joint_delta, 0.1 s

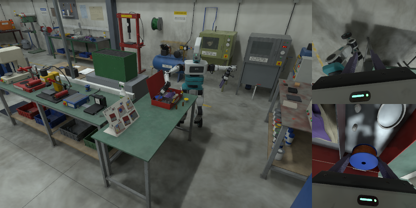R joints 88 40 -91 43 -116 97 111, 565 -541 72, -15 -45 -88, 95 -32 0, 98. L joints 95 86 -82 120 -67 94 -63, 329 322 150, -5 -29 -95, 99 -17 0, 50. Torso joints 323. Base. Camera 2701 -496 1219, -87 -3 -50, -3 100 0

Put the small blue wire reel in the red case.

R491498500500498493506490 L500502500501500499499500 B500500500
